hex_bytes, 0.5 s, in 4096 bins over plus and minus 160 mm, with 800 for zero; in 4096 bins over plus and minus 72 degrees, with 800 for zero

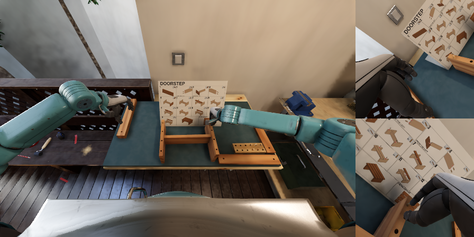R 195 547 413, 0 100 4, 0 -4 100, 7, tips 15 31 125, 15 62 126, 6 44 74. L -246 428 365, 0 100 0, -32 0 -95, 72, tips 15 -3 124, 21 -90 126, 4 -90 125. Base. Head 0 52. Camera 704, 0 78 62, 100 0 0

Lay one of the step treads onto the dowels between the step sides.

802803559800800800EBE80080080080B7B87EF8008008008008008008008008003F7800800800800800800800800800800800800800800
